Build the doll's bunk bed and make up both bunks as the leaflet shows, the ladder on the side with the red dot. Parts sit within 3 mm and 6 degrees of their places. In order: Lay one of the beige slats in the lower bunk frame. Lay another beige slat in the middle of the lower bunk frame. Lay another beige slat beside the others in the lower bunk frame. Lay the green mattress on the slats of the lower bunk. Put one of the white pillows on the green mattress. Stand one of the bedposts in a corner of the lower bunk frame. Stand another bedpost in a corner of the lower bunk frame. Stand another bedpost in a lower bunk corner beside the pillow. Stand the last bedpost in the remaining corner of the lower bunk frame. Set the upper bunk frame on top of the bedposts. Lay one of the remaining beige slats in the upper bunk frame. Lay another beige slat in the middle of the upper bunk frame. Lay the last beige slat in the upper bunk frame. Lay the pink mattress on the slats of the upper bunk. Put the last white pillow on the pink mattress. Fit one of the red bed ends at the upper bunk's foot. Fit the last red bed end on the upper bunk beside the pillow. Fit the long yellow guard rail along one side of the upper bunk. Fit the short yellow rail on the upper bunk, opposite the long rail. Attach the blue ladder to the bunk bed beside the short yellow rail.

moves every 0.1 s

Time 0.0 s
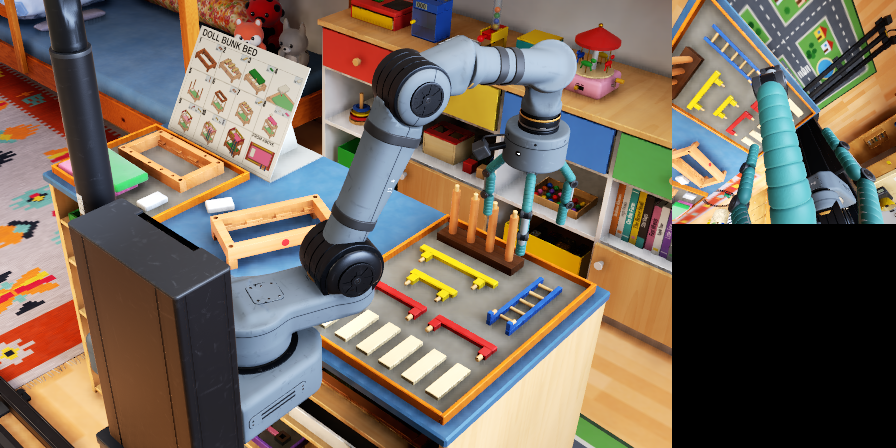C534 R578703550500600500573500431128e525626526

hold
B500503500
B500512500
B500524500
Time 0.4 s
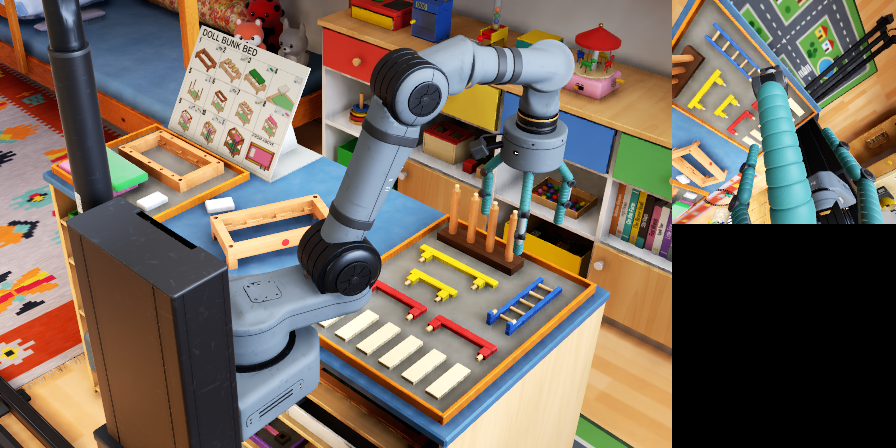C534 R577703552500600500573500431128e523626528

B500535500
B500545501
B500553501
B500559500
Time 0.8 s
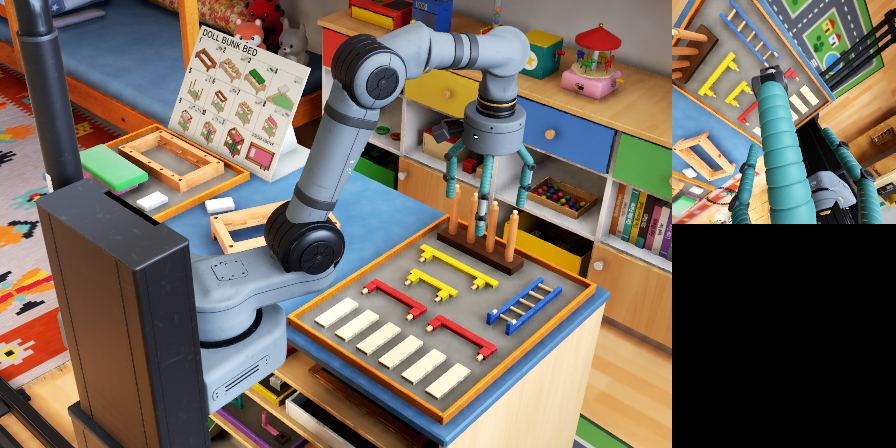C534 R561703567500600500573500432128e510626541

B500563500
B500565500
B500564501
B500561501
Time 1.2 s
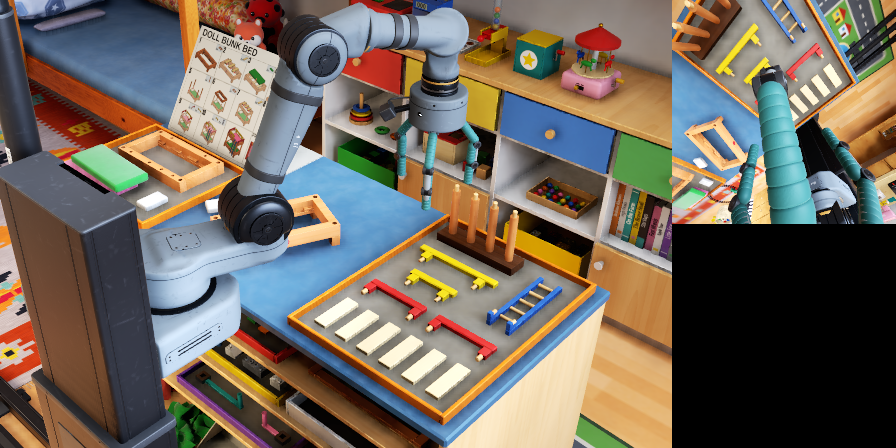C534 R540703587500600499573500432128e489626560

B501557500
B501550500
B500542500
B500532500
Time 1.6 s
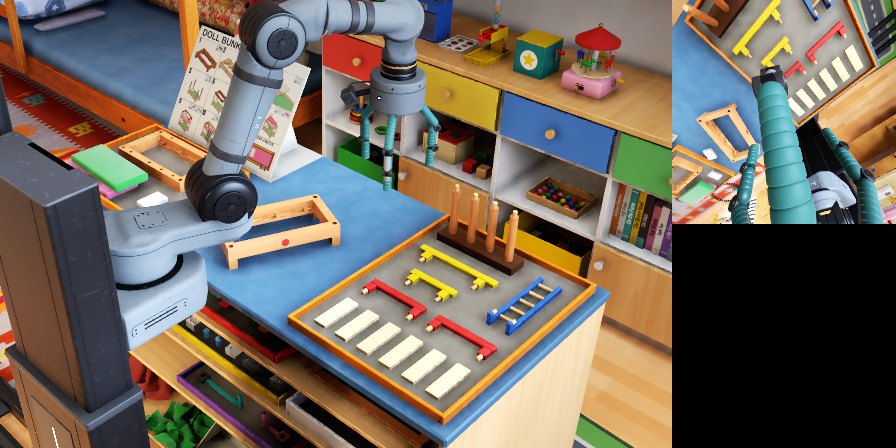C534 R525703601500600499573499432128e473626576

B500521500
B500509500
hold
hold
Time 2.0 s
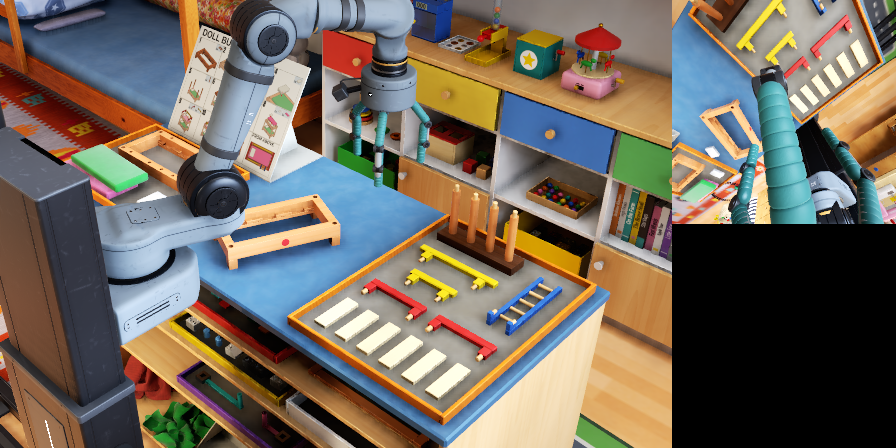C534 R523703604500600499573499432128e469626580

hold
hold
hold
hold
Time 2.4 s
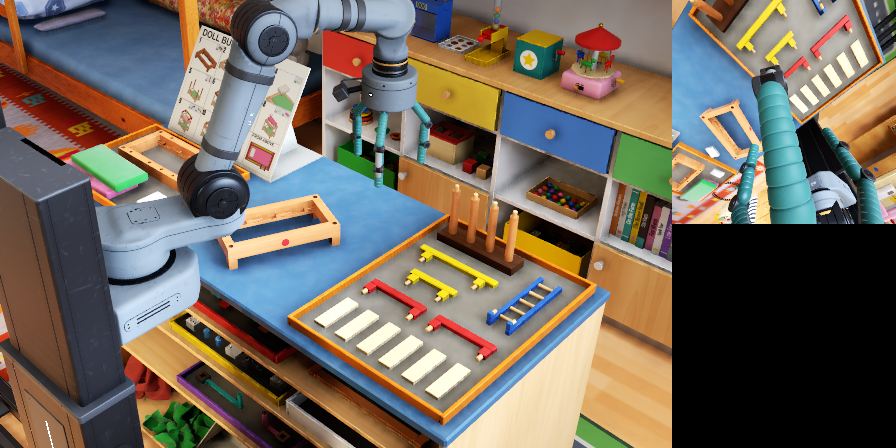C534 R523703604500600500573500432128e469626579

hold
R492506507500491500460
R484512515500481500460
R479516520500475500460
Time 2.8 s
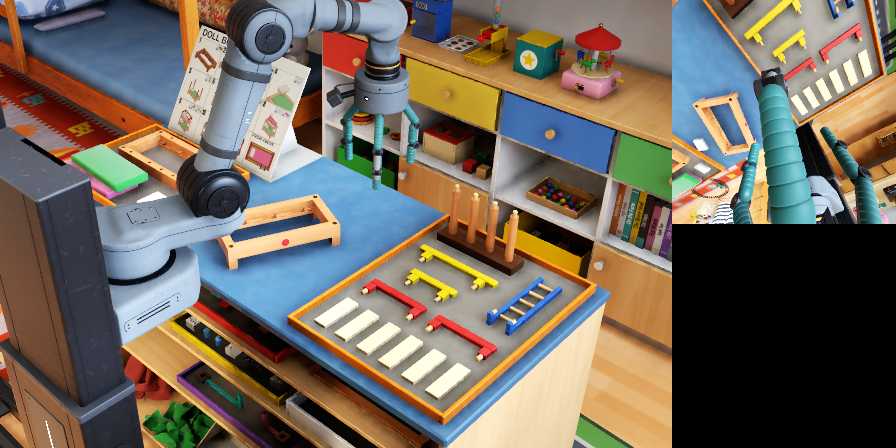C534 R518707608500600500585500447120e467625580

R477518521500473500460
R477519521500472500460
R477518521500471500460
R476518521500472500460
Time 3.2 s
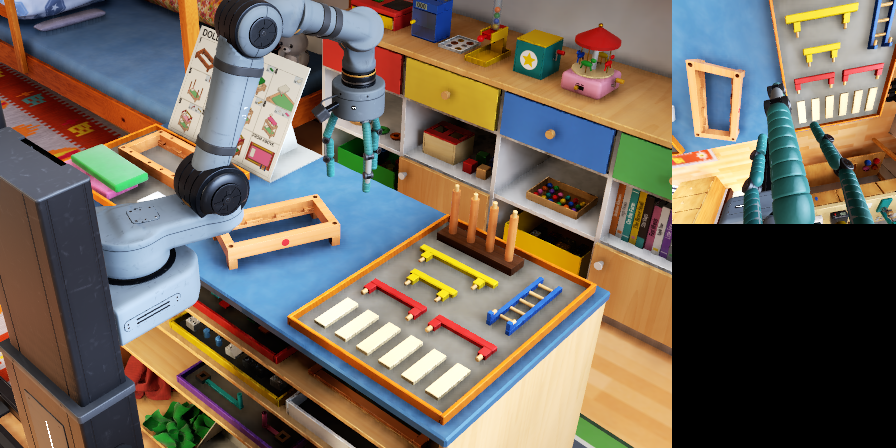C534 R508715617500600499599499487085e463625583

R476518521500472500460
R477518522501472501465
R477518522501472501500
R477518521500472500500
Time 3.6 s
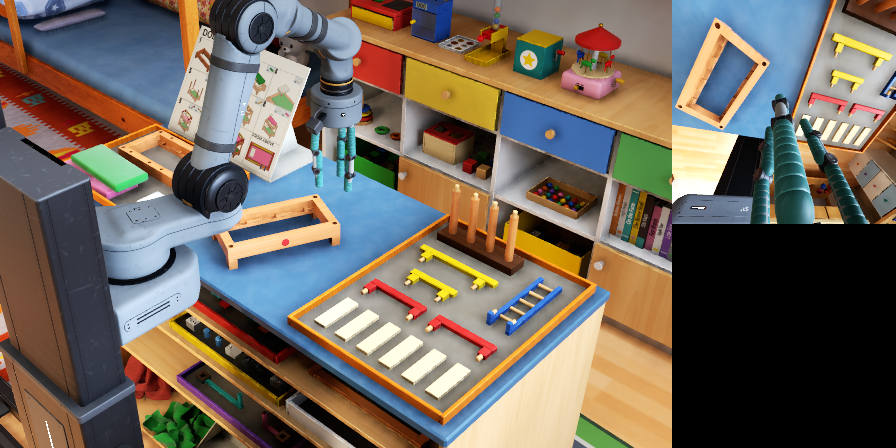C534 R498723627500600500595500530049e460625588

R477518521500472500500
R476518522501472500500
R476519521501472500500
R477518521500472500500
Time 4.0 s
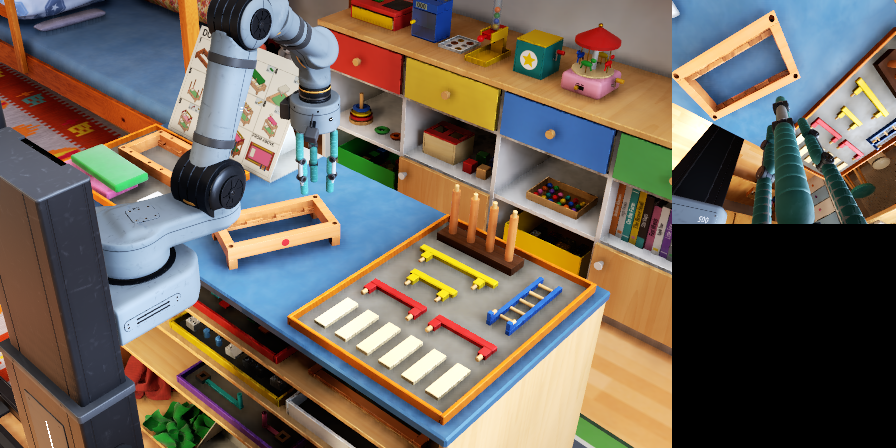C534 R487731636501600500574500568045e458626594

R477518522500472501500
R477518522500471501500
R477518521501471500500
R476518521501472500500
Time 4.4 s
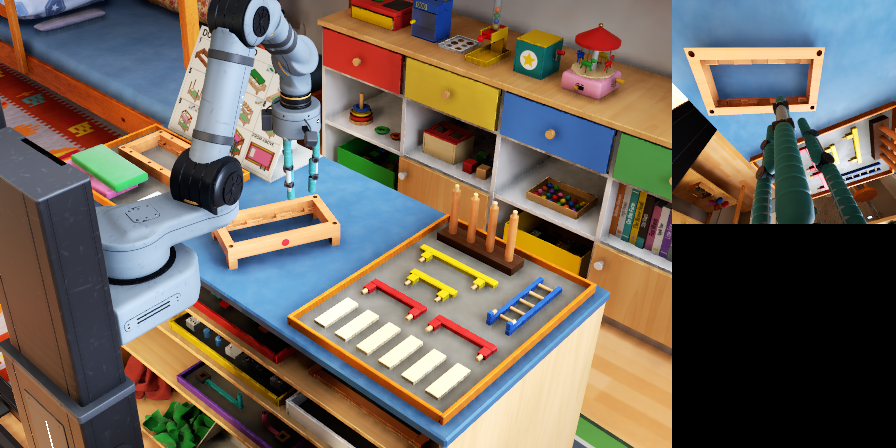C534 R477740645500600499538500593045e456629603

R476518521501472500500
R477518522501472500500
R477519522500472500500
R477519521500472501500
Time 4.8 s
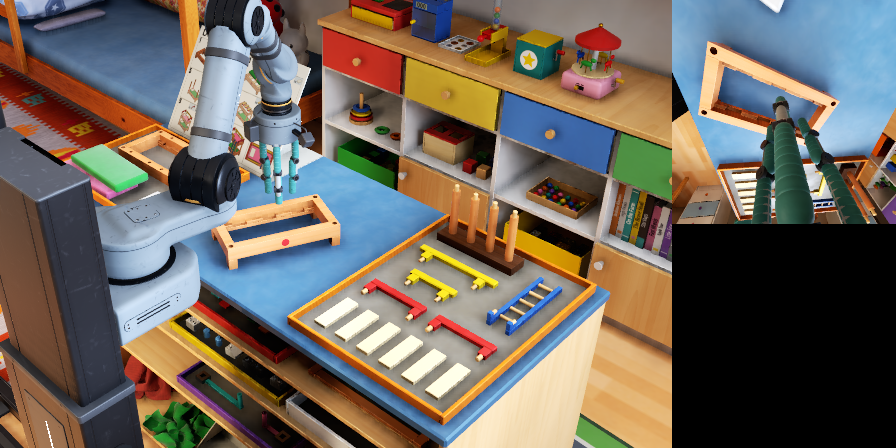C534 R467748655500600499495501600045e453633613

R477518521501473501500
R480515518501476500500
R484511515501481500500
R491507508501489500500
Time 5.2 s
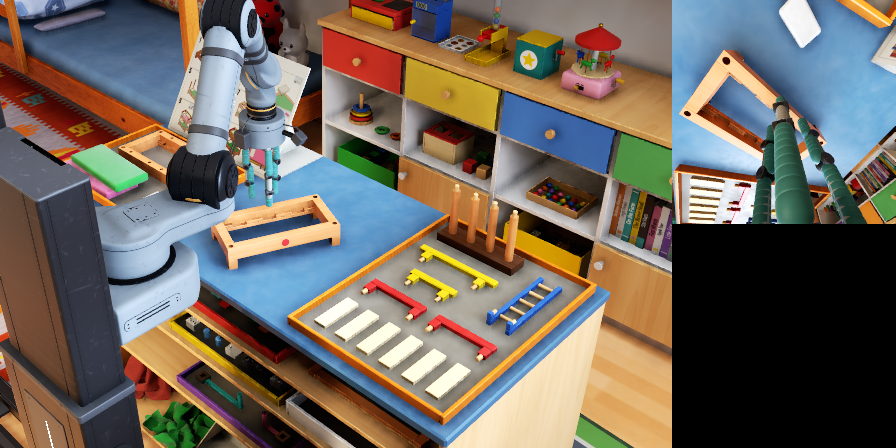C534 R459754662500600499463501593045e450637622

R497503503501496500500
hold
hold
R501508501
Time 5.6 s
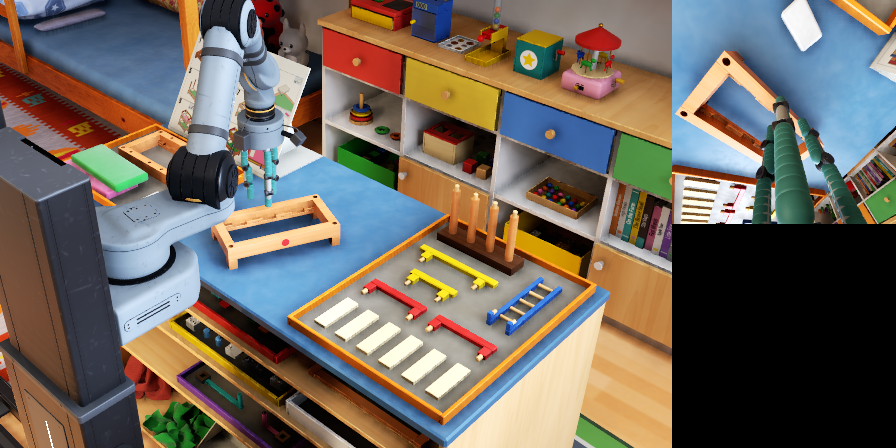C534 R458755663500600500461500592045e449638623

R502517503
R502519503
R501517501
R500513499
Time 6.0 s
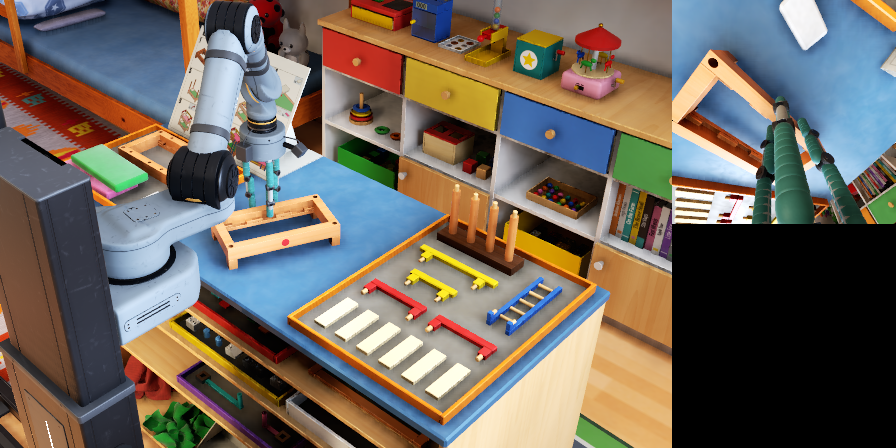C534 R459763663500600500461500592045e450642627

R500508499
R500504500
hold
hold
